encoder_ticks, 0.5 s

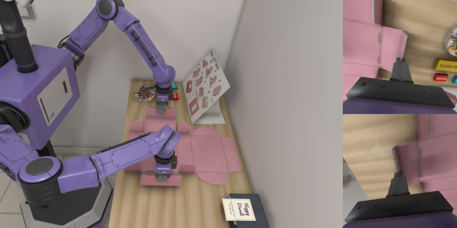R joints 103 33 75 80 -47 -103 66, 581 -168 82, 0 -1 -100, -19 98 -1, 2. L joints 145 12 18 101 -10 -59 53, 510 189 82, 0 1 -100, -19 98 1, 2. Torso joints 629. Base. Camera 623 -639 840, -5 73 -68, 98 16 10
3219,2425,2907,2958,1517,880,2797,2,3699,2180,2253,3196,1932,1373,2653,2,629,0,0,2048

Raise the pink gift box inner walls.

3271,2341,2921,2932,1601,829,2876,0,3711,2119,2320,3114,2020,1271,2714,0,628,0,0,2048
